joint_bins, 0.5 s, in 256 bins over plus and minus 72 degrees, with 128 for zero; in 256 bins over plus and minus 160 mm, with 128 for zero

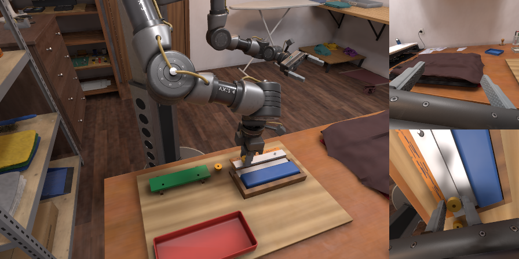R joints 37 21 -60 72 -74 -46 80, 453 -191 820, 0 0 -100, 65 -76 0, 33. L joints 1 -6 45 84 -65 -5 148, 529 295 968, 93 -36 -7, -36 -86 -37, 110. Torso joints 944. Base. Camera 580 -706 1364, -42 65 -64, 84 54 0

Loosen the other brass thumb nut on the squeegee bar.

117 122 155 125 121 110 214 32 128 128 128 128 128 128 128 255 128 128 128 128
